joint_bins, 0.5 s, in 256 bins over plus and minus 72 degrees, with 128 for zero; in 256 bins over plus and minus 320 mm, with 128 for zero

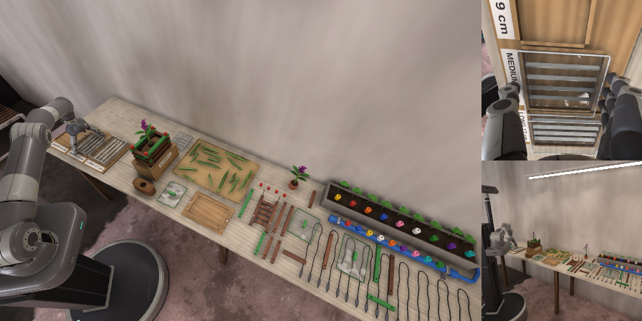R joints -94 76 15 43 -36 72 30, -60 741 48, -1 1 -100, 57 82 0, 152, tips 0 -92 176, 30 91 178, 0 91 178, -30 90 178. Torso joints 836. Base. Camera 673 -280 1139, 15 57 -81, 98 -16 6

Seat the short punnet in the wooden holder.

130 113 128 141 129 131 128 255 128 128 128 128 128 128 128 128 128 128 128 128 128 128 128 128
